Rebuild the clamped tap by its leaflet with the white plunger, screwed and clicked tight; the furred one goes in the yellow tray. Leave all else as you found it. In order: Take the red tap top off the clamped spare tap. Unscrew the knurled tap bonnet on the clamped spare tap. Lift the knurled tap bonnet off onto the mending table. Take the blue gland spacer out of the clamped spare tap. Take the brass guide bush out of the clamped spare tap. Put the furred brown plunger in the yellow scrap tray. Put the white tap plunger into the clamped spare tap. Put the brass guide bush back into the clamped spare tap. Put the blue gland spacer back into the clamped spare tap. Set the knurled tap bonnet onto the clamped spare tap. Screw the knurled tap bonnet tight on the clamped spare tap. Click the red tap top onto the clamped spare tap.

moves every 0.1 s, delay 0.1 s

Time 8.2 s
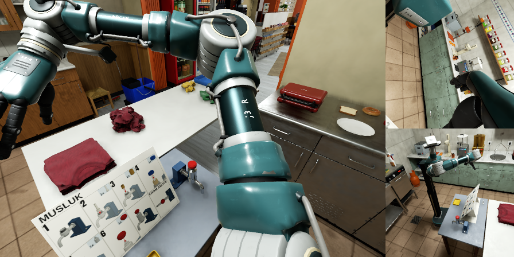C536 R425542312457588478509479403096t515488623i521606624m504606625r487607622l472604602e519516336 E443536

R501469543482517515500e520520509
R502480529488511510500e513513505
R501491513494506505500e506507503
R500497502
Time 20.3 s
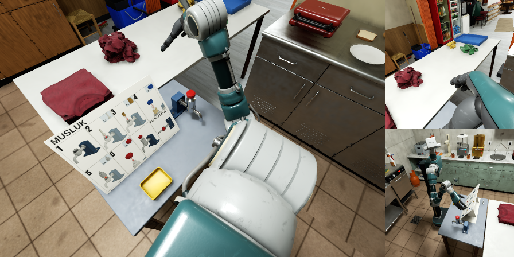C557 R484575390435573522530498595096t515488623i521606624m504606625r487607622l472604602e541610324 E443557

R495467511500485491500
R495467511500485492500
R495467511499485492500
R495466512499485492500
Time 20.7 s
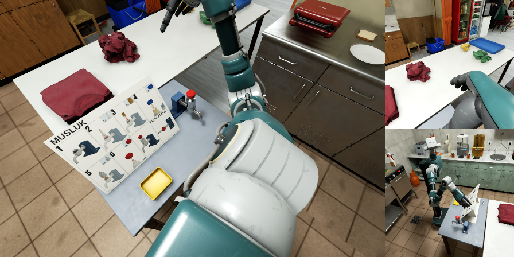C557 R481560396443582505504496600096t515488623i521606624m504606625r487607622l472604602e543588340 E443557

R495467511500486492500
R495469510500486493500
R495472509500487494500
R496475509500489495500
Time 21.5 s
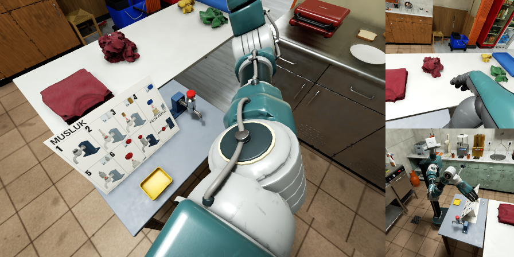C557 R478539403460591487471500596096t515488623i521606624m504606625r487607622l472604602e540561349 E443557

hold
hold
R505511494500503502500
R509522489500507503500
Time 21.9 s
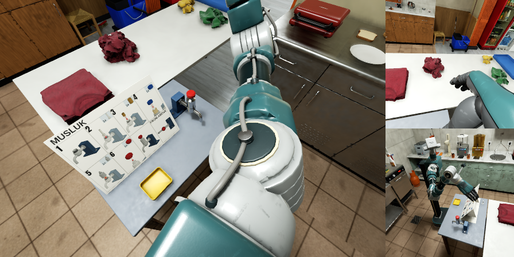C557 R478539403460591488471500596096t515488623i521606624m504606625r487607622l472604602e542562349 E443557

R513529485501509504500e519535487
R515532484501510504500e506548485
R517540483500512504500
R519545481500513505500
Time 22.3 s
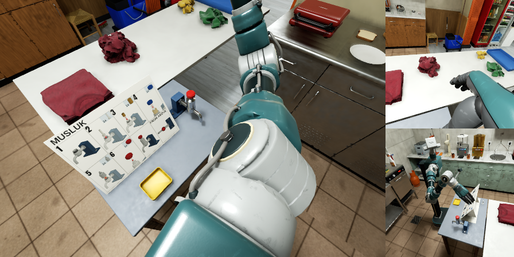C557 R484553398453588495485497599096t515488623i521606624m504606625r487607622l472604602e547581342 E443557

R521547480501514505500
R522547479501515505500
R521547479501515505500
R520548480500514505500
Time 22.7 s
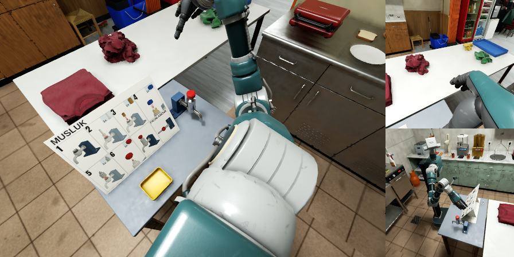C557 R493572391446584508506495600096t515488623i521606624m504606625r487607622l472604602e547605326 E443557

R520548480500514505500
R521548480501514506500
R521548479501514506500
R520548479501514505500
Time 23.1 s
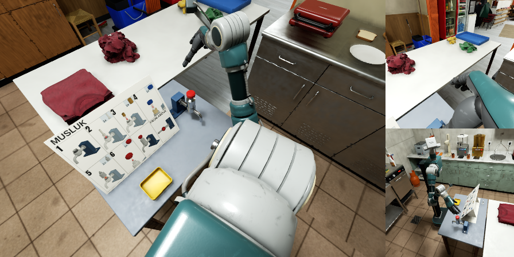C557 R502593384442579520528496596096t515488623i521606624m504606625r487607622l472604602e546624302 E443557

R519547480501514505500e494524434
R519546481500514505500e499516435
R518542482500513505500e510507441
R516538484501512505500e518499449
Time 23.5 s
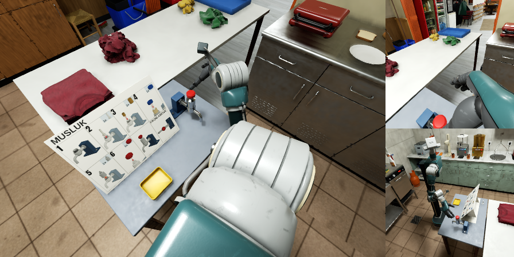C557 R510612377442574533547498588096t515488623i521606624m504606625r487607622l472604602e546631275 E443557

R513531487501510504500e518496460
R509524489501507503500e514494471
R505514493500504502500e509496484
R501506497e504498495
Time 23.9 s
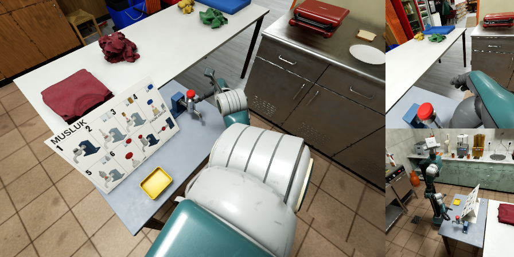C557 R515624372443571541558500581096t515488623i521606624m504606625r487607622l472604602e552629261 E443557

hold
hold
hold
hold
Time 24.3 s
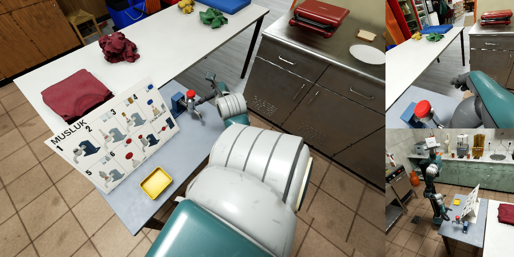C557 R516625372443571541559500581096t515488623i521606624m504606625r487607622l472604602e552629261 E443557

hold
R499499500
hold
hold
R500500499
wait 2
Ri499500500m500487500r500495501
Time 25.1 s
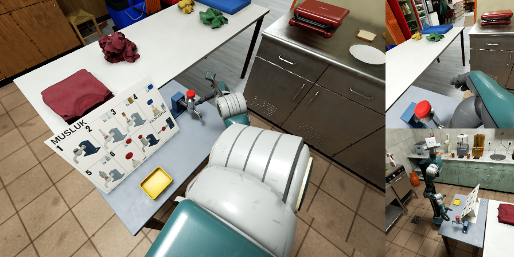C557 R516625373443571541559500581096t515488623i521606624m504606625r487607622l472604602e552629261 E443557

Ri496500500m500461491r500472499l501485506
Ri495500500m501444468r501440477l505454502
Ri495500500m502454454r502441452l507437478
Rm502477460r505466447l506453454
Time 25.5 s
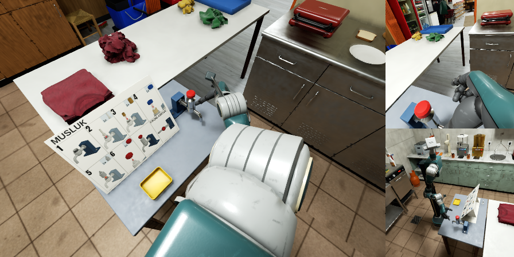C557 R516625372443571541559500581074t515488623i516605624m505550596r488548600l475558604e552629261 E443557

Rm501494479r503492468l504481457
Rr500500489l500500479
Rr500501497l500502495
Rl501500498
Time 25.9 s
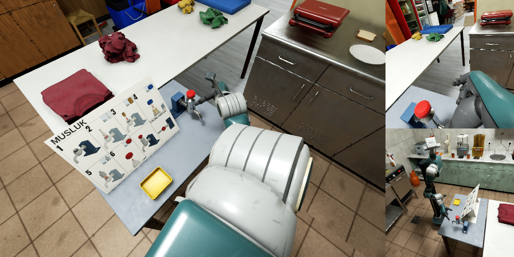C557 R516625372443571541559500581072t515488623i515605624m506544575r490540567l478539562e552629261 E443557

Rl501500498
R496501501t500504501i500491502e502499503
R487507506t500509502i500485502e507498509
R479513511t500511501i500484501e511497516
R474516514t500513500i500488500e511497522
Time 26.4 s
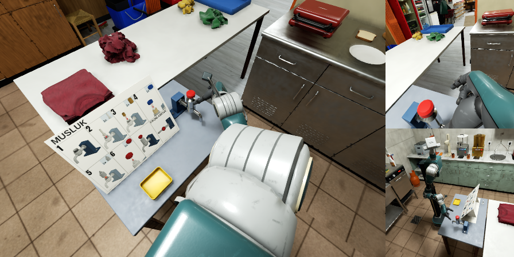C557 R511628375443571541559500581056t515496625i515591626m506544575r491541566l479539560e555629265 E443557

R473515514t500510500i500496500e507497523
R477511512t500511500i500495500e498500519
R484506509t500505500i501493500m500500499l500500499e493502513
R492502504t500499500i500501500e495502507
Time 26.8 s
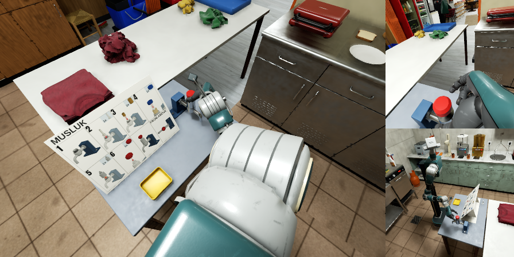C557 R502633381443571541559500581040t515509625i515583625m506544575r491541566l479539560e555628272 E443557

Rt500502500i500499500e499501503
Rt500511499i500490499m500500499r500500499
Rt500499500i500501500r499500500
Rt499500500i500502500m500500501
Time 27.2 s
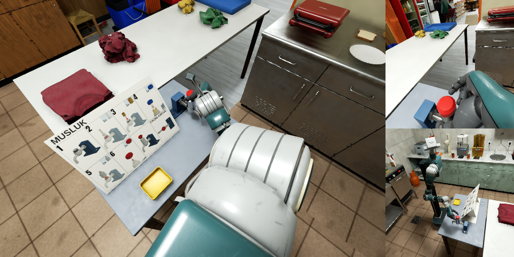C557 R501633381443571541559500581032t515514624i515577625m506544573r490541566l479539559e554629273 E443557

Rt500497500m500500501
R500500499
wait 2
R500501498t500502500i500499500
R499502498t500506500i500495500
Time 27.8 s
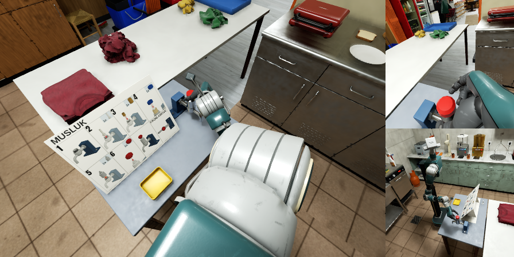C557 R501633381443571541559500581037t515511624i515583625m506544574r490541566l479539559e554629273 E443557

hold
Rt500505500i500495500
Rt500504500i500495500
Ri500495500
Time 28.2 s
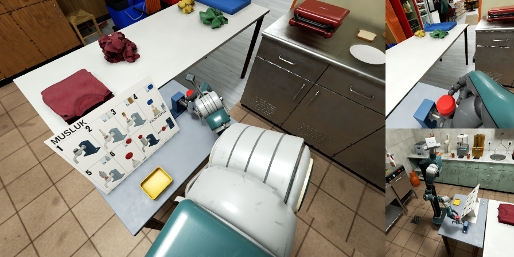C557 R501634381443571541559500581027t515517624i515576626m506544574r490541566l479539559e554629272 E443557

Rt500503500i500495500
Rt500504500i500495500
Ri500499500
Rt500504500
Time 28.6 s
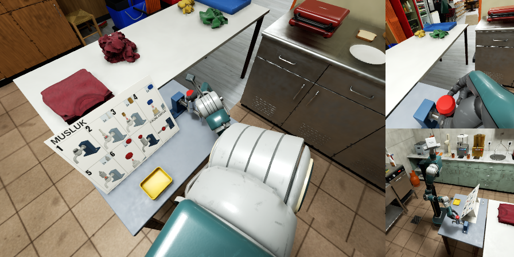C557 R501634381443571541559500581022t515522625i515574626m506544574r490541566l479539559e554629272 E443557

Rt500505499i501493499
R500500499t501518496i502479495m500500497r500500498l500500498
Rt502530490i504467488r500500497
Rt503533488i505465486m500500497l501500497
Rt504534487i506465486m500500497r500500497
Rm500500497r500500497l501501498
Rm500500497l501501498
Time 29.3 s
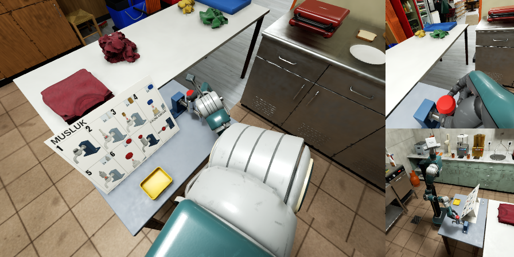C557 R501634381443571541559500581018t516524624i517571625m506544569r490540562l479540556e554629272 E443557

Rt503533488m500500497r500500497l500500498
Rm500500497l500500498
hold
R499498500m500500497r500501497l500501498
R499497500
hold
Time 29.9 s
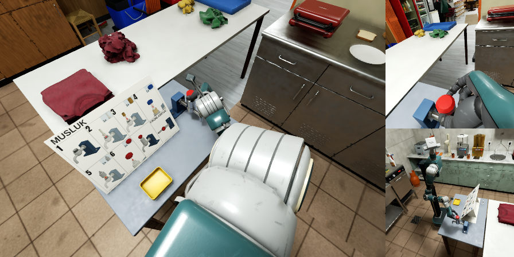C557 R501634381443571541559501581018t516524624i518571625m506544565r490540558l478540553e554629272 E443557

Ri503465486m500501499r500501499l500501499
hold
hold
R500496499t505534487r500502499
R500494499
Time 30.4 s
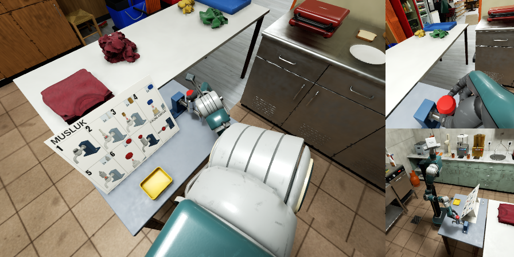C557 R501633381443571541559500581019t514524624i514571625m506545563r490542556l478542551e554629273 E443557

R500491499
R500489498
R500492498
R500491499
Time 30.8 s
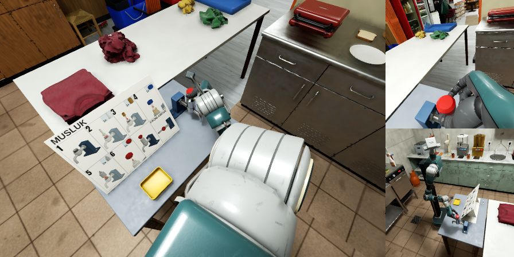C557 R501630381443571541559500581019t517524624i514571625m506545563r490543556l478542551e554629274 E443557

R500489499
R499489499
R499492499
hold
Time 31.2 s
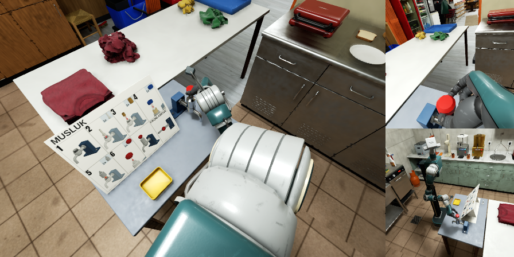C557 R501626381443571541559500581019t517524624i514571625m506545563r490543556l478542551e554628276 E443557

hold
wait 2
Rt501534487
R500501498
hold
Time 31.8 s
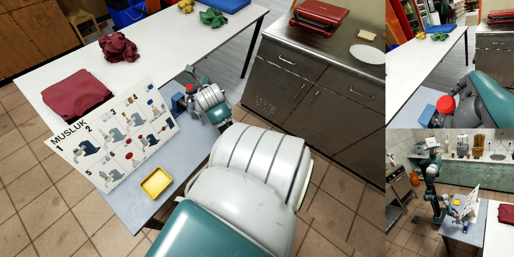C557 R501626381443571541559500581019t516524624i514571625m506545563r490543556l478542551e554628276 E443557

hold
R500499499
hold
R500498499t502531489i506467488
R500489499t501527491i505471490
R498480496500501500500t501524493i505474492e501498511
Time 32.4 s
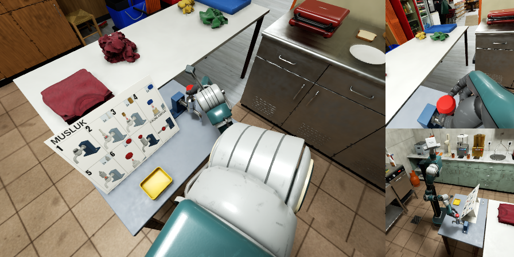C557 R501625381443571541559500581019t516523624i514571625m506545563r490543556l478542551e554628277 E443557

R489480486500506500500t500522494i504476493e488504506
R480487474501511499500t500521495i503477494e475509496
R476501464501515500500t501520495i502479494e482508487
R480516460500516500500t502520495e499501484
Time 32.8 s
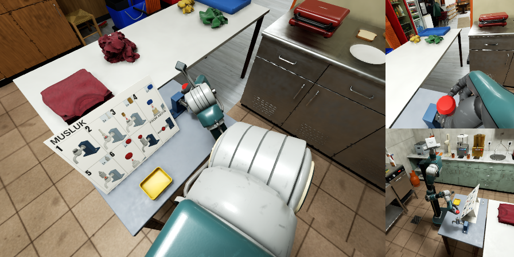C557 R495620372449571549569499572020t514522624i514570625m506545563r490543556l478542551e548631275 E443557

R492533464500514500500t502520495i503481495e520494484
R503544471500511500500t502519495e530489484
R509552478500509500500i503482495e530489487
R510553482500509501500e521491487
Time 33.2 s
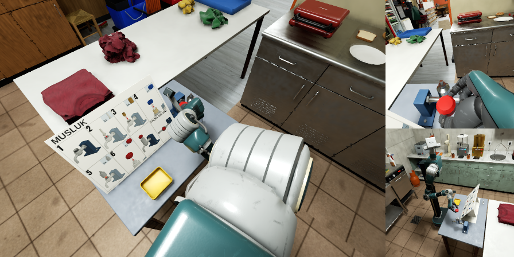C557 R495637360459571558581499558020t515522624i515570625m506545563r490543556l478542551e557627269 E443557

R510553485499509501500e514493491
R510553486499508500500e509495494
R510550489500507500500e504498495
R509547491500507500500t502518496e500500497
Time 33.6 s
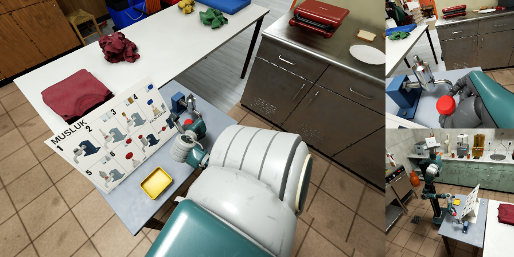C557 R500659355466571562588500548020t515522624i516570625m506545563r490543556l478542551e561625265 E443557

R505540494e499500503
R502533497500502500500e500500507
R501524498e499501506
R500517499
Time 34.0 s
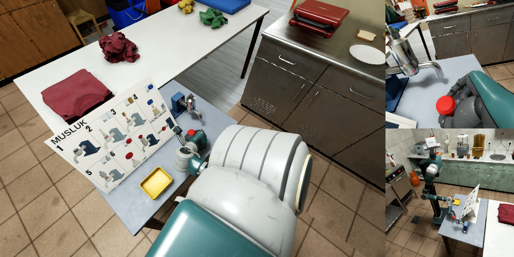C557 R501674353469570564590500544020t515522624i516570625m506545563r490543556l478542551e561626267 E443557

R500508499
R500502499499500499500
hold
Ri501483496
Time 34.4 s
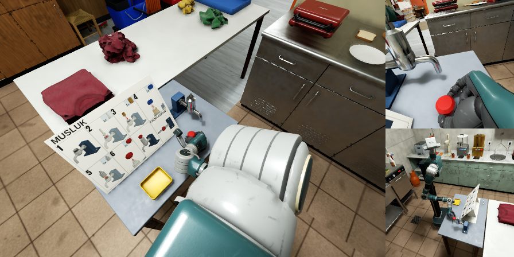C557 R502676354469571564590500544020t516522624i516570625m506545563r490543556l478542551e560626267 E443557

R500501499500500500500t501514497i501487497
Rt500505499i500496499
Rt500499500i501500500
Rt500499500i501501500
Rt499498500i500502500
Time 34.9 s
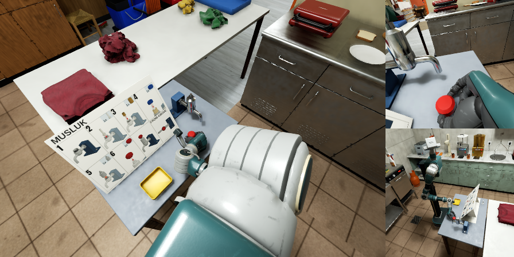C557 R502676353469571564590500544023t517520624i516572625m506545563r490543556l478542551e560626267 E443557

Rt500498500i500502500
Rt499495500i499505500m500500502r500499501l500499501
Rt499493500i499508500m500499505r500499502l500500503
Rm500500506r500498506l501498505
Rm500500506r500499504l501499503
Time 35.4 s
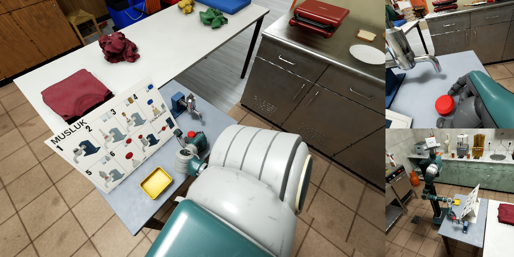C557 R502676353469571564590500544033t516513625i515580625m506544567r490542558l478541554e560626267 E443557

Ri500502500m500500506r500498506l501498505
Rm500499505r500499505
R500498499
R501489495l500500502
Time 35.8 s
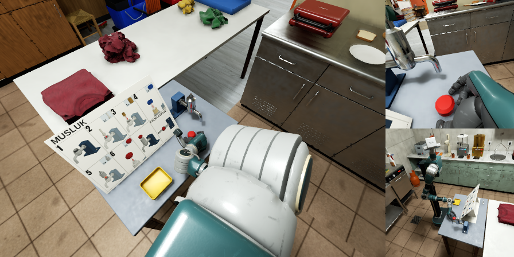C557 R502676353469571564590500544035t515512624i515581625m506543574r490540565l479539559e560626267 E443557

R503478491r500500501
R505468488e512493494
R504462490e513493497
R502457500496498497500e508496509
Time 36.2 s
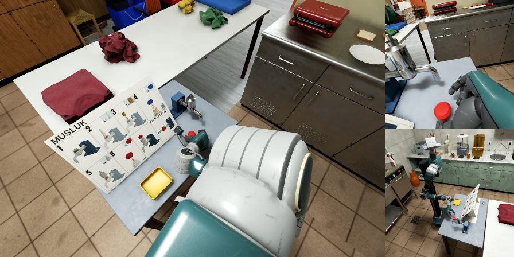C557 R503664350469571563590500544035t515512624i515581625m506543574r490540566l479539560e565624264 E443557

R499456512492497494500e501499523
R496458522489496492500e494502536
R495461526487495491500e489503544
R496463526486494490500e486501549
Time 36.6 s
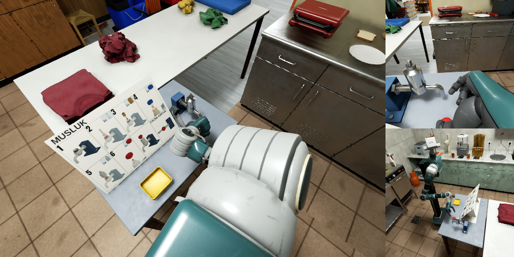C557 R503647357474583550587498549035t515512624i515581625m506543574r490540566l479539560e563624277 E443557

R496463526486494490500e484497552
R496463525486494490500e481494554
R496463525487494491500e474495548
R497467522490495492500e444515515
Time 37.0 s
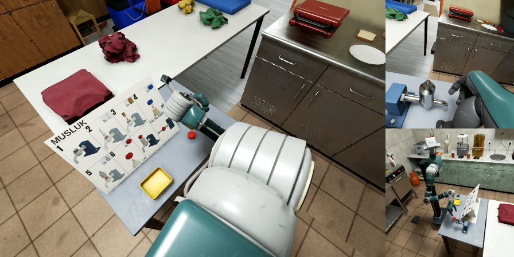C557 R502633365481593532582497557035t515512624i515581625m506543574r490540566l479539560e557623294 E443557

R498474517491496493500e421526492
R497480512491497494500e418518492
R498478516491497493500e422503505
R499476521489496491500e424490517
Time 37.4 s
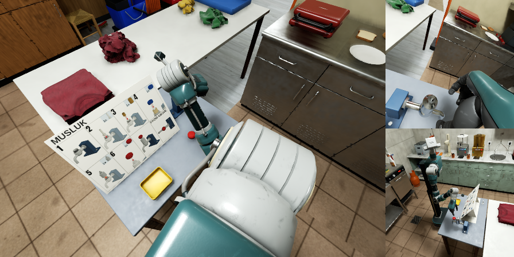C557 R501623373488598517578499562035t515512624i515581625m506543574r490540566l479539560e530629297 E443557

R498486521489495491500e441486518
R498503517491496492500e469489512
R499515511494497494500
R500520504
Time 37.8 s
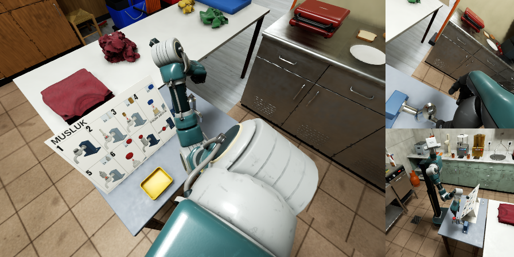C557 R501620380499600501574500568035t515512624i515581625m506543574r490540566l479539560e506625303 E443557

R501516500500500499500
R500508498
R500501499
hold
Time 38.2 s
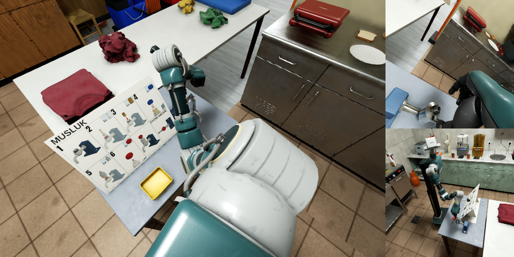C557 R500625381500600500573500568035t515512624i515581625m506543574r490540566l479539560e506626301 E443557

hold
hold
hold
R501498498
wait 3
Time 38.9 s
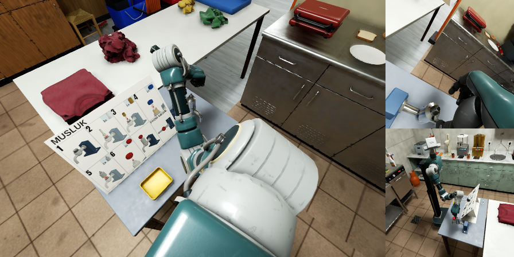C557 R501625381500600500573500568035t515512624i515581625m506543574r490540566l479539560e506626301 E443557

Rt500499500i500502500m500500501
Rt500494501i502508501m499501514
Rt500485501i505517501m498514535
Rt500480499i506518500m499544547
Rt500483498i506515498m501554535
Rm502547515
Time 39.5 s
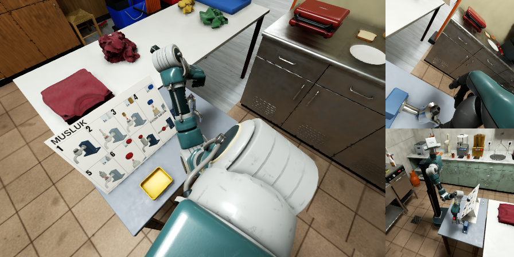C557 R501625381500600500573500568075t515495625i521600626m504569619r490540566l479539560e506626301 E443557

Ri502504499m502526502
hold
Rt500499500
Rt500502501i500499501
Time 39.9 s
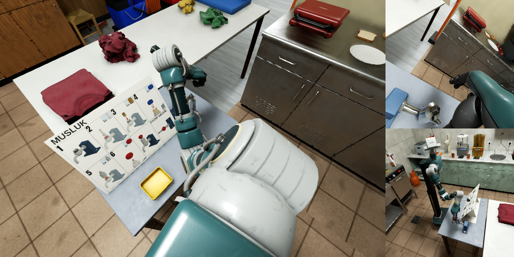C557 R501625381500600500573500568096t515488623i523605624m507606626r490540566l479539560e506626301 E443557

R500508498t500510502i500494501m500494500
R500522498t500512501i500489501m500488500
R500531498t500511500i500487500
R499533498t500510500i501489500m500489500
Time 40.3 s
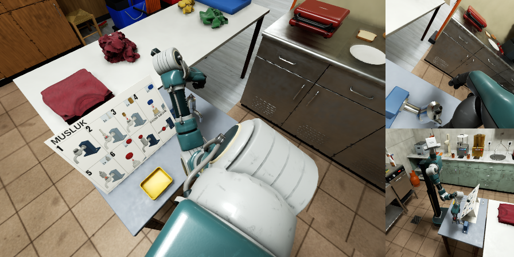C557 R500631381500600500573500568083t515499625i523596626m507597626r490540566l479539560e507628297 E443557

R500530498t500511500i501489500m500488500
R500524499t500506500i500495500m500488500
R501515499t500505500i500496500m500495500
Rt500503500i500496500m500495500
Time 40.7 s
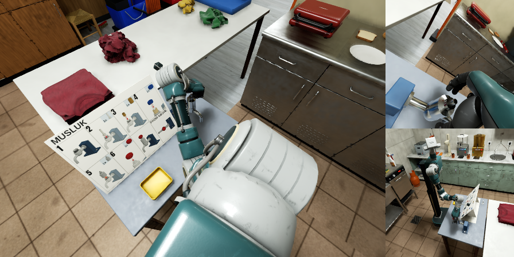C557 R500642381500600500573500568061t515509625i524585626m507585626r490540566l479539560e508630293 E443557

Rt500504500
Rt499500500i500499500m500499500
Rt500506499i500497499m500497499r500500499l500500499
Rt500504500i500495500m500494500r499500500l501500500
